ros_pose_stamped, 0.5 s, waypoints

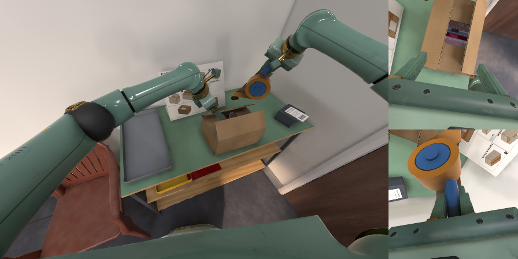R 650 -391 369, 60 0 -80, 50 78 38, 22. L 547 -154 255, 12 -55 -82, -97 -22 0, 100. Base. Head -7 50. Camera 129 -10 632, 64 -8 -77, -12 -99 0
right_pose: {position: {x: 0.6501, y: -0.3910, z: 0.3695}, orientation: {x: 0.316, y: 0.896, z: 0.105, w: 0.295}}
right_gripper: {position: 0.0219}
left_pose: {position: {x: 0.5474, y: -0.1535, z: 0.2551}, orientation: {x: 0.748, y: -0.594, z: 0.231, w: 0.186}}
left_gripper: {position: 0.1002}
base: {forward: 0.0000, left: 0.0000, turn_left: 0.000}
head: {pan: -0.121, tilt: 0.872}

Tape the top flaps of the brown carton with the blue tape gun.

right_pose: {position: {x: 0.6267, y: -0.4583, z: 0.3628}, orientation: {x: -0.013, y: 0.953, z: 0.009, w: 0.303}}
right_gripper: {position: 0.0000}
left_pose: {position: {x: 0.5537, y: -0.1695, z: 0.1857}, orientation: {x: 0.741, y: -0.600, z: 0.236, w: 0.187}}
left_gripper: {position: 0.0662}
base: {forward: -0.0002, left: 0.0001, turn_left: 0.000}
head: {pan: -0.118, tilt: 0.872}
